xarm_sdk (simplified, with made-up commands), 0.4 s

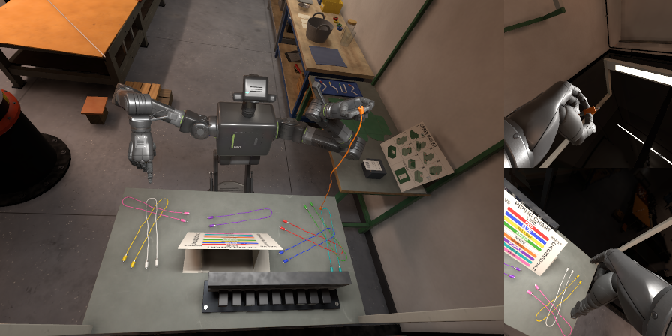R 316 -391 1326, 0 0 -100, 100 0 0, 72, tips 15 -12 123, 15 106 124, 6 43 74, -10 40 67, -22 39 60. L 323 284 1619, 90 -17 41, 5 -87 -48, 2, tips 17 -34 106, 19 -57 108, 6 -46 63, -10 -43 56, -22 -42 51. Base. Camera 819 -197 2057, -55 19 -81, 12 98 15
right.set_servo_cartesian([316.2, -391.1, 1325.9, 179.8, 0.1, 90.0])
right.set_gripper_position(635)
right.move_thumb(15.1, -12.3, 123.0)
right.move_index(15.3, 105.5, 123.8)
right.move_middle(6.0, 43.3, 74.0)
right.move_ring(-9.7, 40.0, 66.7)
right.move_little(-21.6, 39.2, 59.6)
left.set_servo_cartesian([322.6, 283.7, 1619.2, -49.7, -50.8, -134.2])
left.set_gripper_position(20)
left.move_thumb(16.9, -33.8, 106.3)
left.move_index(18.5, -56.7, 108.4)
left.move_middle(6.4, -45.5, 62.7)
left.move_ring(-9.9, -43.3, 55.8)
left.move_little(-22.0, -42.3, 50.9)
base.move(0.0, 0.0, 0.0)

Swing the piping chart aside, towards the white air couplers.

right.set_servo_cartesian([316.1, -391.1, 1325.9, 179.8, 0.1, 90.0])
right.set_gripper_position(634)
right.move_thumb(14.9, -12.0, 123.1)
right.move_index(15.4, 105.7, 124.1)
right.move_middle(5.9, 43.0, 74.5)
right.move_ring(-9.8, 40.1, 66.5)
right.move_little(-21.5, 39.2, 59.6)
left.set_servo_cartesian([322.5, 283.8, 1619.3, -49.7, -50.8, -134.2])
left.set_gripper_position(0)
left.move_thumb(16.9, -40.6, 102.5)
left.move_index(20.5, -48.6, 103.6)
left.move_middle(6.4, -45.6, 62.7)
left.move_ring(-10.2, -42.8, 55.5)
left.move_little(-21.6, -42.3, 50.8)
base.move(0.0, -0.1, 0.0)
